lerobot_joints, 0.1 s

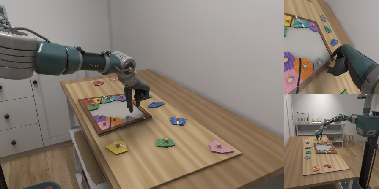R joints 76 81 -93 104 96 -39 -20, 499 -320 80, 1 0 -100, 80 60 1, 21, tips 15 21 124, 15 72 125, 6 43 74, -10 41 65, -22 40 59. Torso joints 678. Base. Camera 169 -1063 460, 41 83 -38, 90 -44 -1
{"j1.pos": 76.4, "j2.pos": 80.9, "j3.pos": -92.5, "j4.pos": 103.9, "j5.pos": 96.2, "j6.pos": -38.9, "j7.pos": -20.3, "grip.pos": 22, "thumb_x.pos": 15.1, "thumb_y.pos": 21.3, "thumb_z.pos": 124.2, "index_x.pos": 14.8, "index_y.pos": 72.2, "index_z.pos": 125.4, "middle_x.pos": 6.4, "middle_y.pos": 42.9, "middle_z.pos": 73.7, "ring_x.pos": -9.6, "ring_y.pos": 41.2, "ring_z.pos": 65.0, "little_x.pos": -21.9, "little_y.pos": 40.1, "little_z.pos": 58.5, "t1.pos": 677.9, "forward.pos": 0.0, "left.pos": 0.0, "turn_left.pos": 0.0}

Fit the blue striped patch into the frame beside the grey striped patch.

{"j1.pos": 78.0, "j2.pos": 76.5, "j3.pos": -92.0, "j4.pos": 99.6, "j5.pos": 80.1, "j6.pos": -39.8, "j7.pos": 6.3, "grip.pos": 23, "thumb_x.pos": 15.2, "thumb_y.pos": 21.7, "thumb_z.pos": 124.1, "index_x.pos": 15.1, "index_y.pos": 71.8, "index_z.pos": 125.4, "middle_x.pos": 6.3, "middle_y.pos": 43.1, "middle_z.pos": 74.0, "ring_x.pos": -9.6, "ring_y.pos": 40.2, "ring_z.pos": 65.7, "little_x.pos": -20.9, "little_y.pos": 39.2, "little_z.pos": 59.3, "t1.pos": 677.9, "forward.pos": 0.0, "left.pos": 0.0, "turn_left.pos": 0.0}
